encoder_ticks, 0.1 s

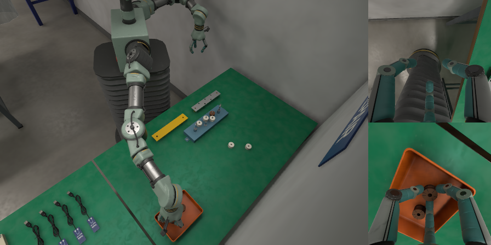R joints 127 108 -125 41 -126 88 -30, 79 -866 823, 1 -14 -99, -51 85 -13, 29, tips 0 -22 146, 20 11 146, -19 11 146. L joints 96 36 -94 115 -120 105 14, 440 137 949, 0 0 -100, 86 -52 0, 61, tips 0 38 146, 33 -19 146, -33 -19 147. Torso joints 347. Base. Camera 46 -1039 1787, 16 56 -81, 97 -22 4
3490,3279,622,2510,615,3052,1710,29,0,-22,146,20,11,146,-19,11,146,3136,2454,973,3351,686,3245,2211,61,0,38,146,33,-19,146,-33,-19,147,347,0,0,2048

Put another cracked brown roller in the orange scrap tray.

3493,3280,618,2510,617,3049,1711,34,0,-25,146,22,13,146,-22,13,146,3136,2454,973,3351,686,3245,2211,61,0,39,146,34,-19,146,-33,-20,147,347,0,0,2048
